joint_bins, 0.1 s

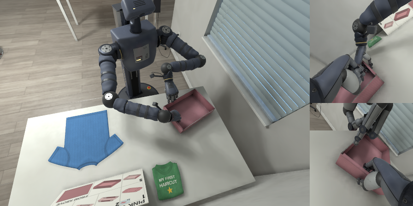R joints 80 25 -83 69 111 -68 -57, 590 -47 804, 0 0 -100, -8 100 0, 5, tips 16 38 123, 21 58 125, 4 58 125, -13 58 121, -27 56 109. L joints 73 26 -77 125 25 -87 73, 503 -16 885, 33 -11 -94, -89 28 -35, 0, tips 21 -44 80, 17 -48 125, 6 -43 75, -10 -40 66, -22 -38 60. Torso joints 550. Base. Camera 856 -404 1677, -42 32 -85, 54 84 5

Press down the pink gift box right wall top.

128 128 128 128 128 128 128 0 128 128 128 128 128 128 128 128 128 128 128 128 128 128 128 127 126 127 125 126 128 128 0 128 128 128 128 128 128 128 128 128 128 128 128 128 128 128 128 128 128 128
